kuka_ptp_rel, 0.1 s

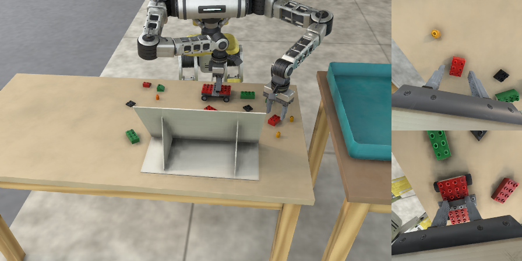R joints 81 11 -96 116 -101 87 26, 282 24 60, 0 0 -100, 99 -17 0, 38. L joints 89 47 -104 92 -91 75 2, 477 241 46, 0 -1 -100, -69 -73 1, 56. Torso joints 302. Base. Camera 1615 -70 948, -76 -1 -65, 1 100 -3

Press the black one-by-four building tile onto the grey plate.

R: PTP_REL {A1 -0.41, A2 -0.12, A3 -0.45, A4 -0.24, A5 -0.53, A6 -0.32, A7 -0.01}
L: PTP_REL {A1 -0.04, A2 -0.08, A3 0.00, A4 -0.16, A5 0.04, A6 0.00, A7 -0.09}
